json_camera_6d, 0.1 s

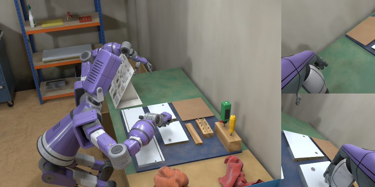R 145 188 1885, 19 65 73, 58 -68 46, 0, tips 21 44 80, 17 48 125, 6 43 75, -10 40 66. L 16 -149 2276, 6 87 49, -98 14 -14, 96, tips 15 12 123, 21 -106 124, 4 -106 125, -13 -107 122. Base. Camera 1999, -6 -87 -49
{"right": {"position": [0.145, 0.188, 1.885], "rotation": [-0.794, -0.336, 0.506, 0.577, -0.678, 0.456], "gripper": 0.000, "thumb": [0.021, 0.044, 0.080], "index": [0.017, 0.048, 0.125], "middle": [0.006, 0.043, 0.075], "ring": [-0.010, 0.040, 0.066]}, "left": {"position": [0.016, -0.149, 2.276], "rotation": [0.190, 0.470, -0.862, -0.980, 0.145, -0.137], "gripper": 0.096, "thumb": [0.015, 0.012, 0.123], "index": [0.021, -0.106, 0.124], "middle": [0.004, -0.106, 0.125], "ring": [-0.013, -0.107, 0.122]}, "base": [0.000, 0.000, 0.000]}

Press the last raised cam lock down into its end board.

{"right": {"position": [0.153, 0.211, 1.843], "rotation": [-0.727, -0.372, 0.578, 0.648, -0.649, 0.398], "gripper": 0.000, "thumb": [0.021, 0.044, 0.080], "index": [0.017, 0.048, 0.125], "middle": [0.006, 0.043, 0.074], "ring": [-0.010, 0.041, 0.066]}, "left": {"position": [0.016, -0.149, 2.276], "rotation": [0.190, 0.471, -0.861, -0.980, 0.145, -0.137], "gripper": 0.096, "thumb": [0.015, 0.012, 0.123], "index": [0.021, -0.106, 0.124], "middle": [0.004, -0.106, 0.125], "ring": [-0.013, -0.107, 0.122]}, "base": [0.000, 0.000, 0.000]}
